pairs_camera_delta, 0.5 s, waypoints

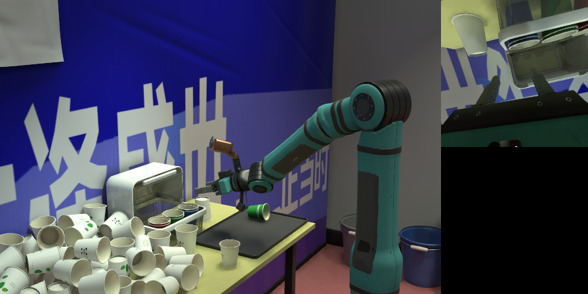R -55 139 1992, -84 18 52, -48 20 -85, 65. Camera 1462, 0 -97 -23

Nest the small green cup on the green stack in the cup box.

position x=+178 y=-5 z=+56 rotation rx=-16.1 ry=+5.5 rz=-30.3
